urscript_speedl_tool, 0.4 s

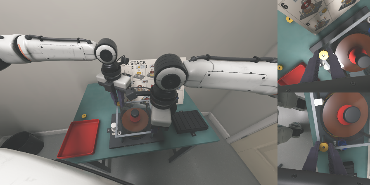R 64 367 170, 0 100 0, 14 0 99, 23. L -98 370 294, 0 100 0, 93 0 -37, 23. Base. Head 15 45. Camera 1367, 0 71 71, 100 0 0

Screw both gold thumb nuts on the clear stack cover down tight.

speedl(in_tool([0.000, 0.000, 0.002, 0.00, 0.00, 2.14]), a=5) # right
rq_move(255) # right
speedl(in_tool([0.000, 0.000, 0.001, -0.01, 0.00, 2.14]), a=5) # left
rq_move(255) # left
set_base([0.000, 0.000, 0.000])
set_head([0.00, 0.00])
